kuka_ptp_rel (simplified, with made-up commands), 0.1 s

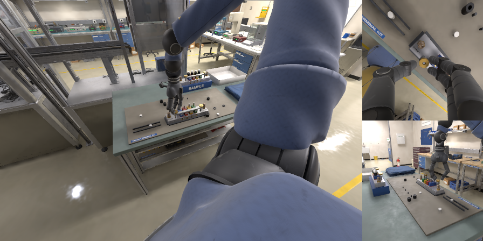R joints -16 134 1 131 -47 18 -142, 526 -477 116, 0 0 -100, 30 -95 0, 27, tips 0 -25 176, 15 24 178, -15 24 178. Torso joints 596. Base. Head -48 44. Camera 108 -68 586, 48 -53 -70, -74 -67 0

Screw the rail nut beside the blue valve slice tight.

PTP_REL {A1 -0.27, A2 -0.14, A3 -0.06, A4 0.09, A5 0.10, A6 -0.40, A7 0.01}
GRIP(26.8)
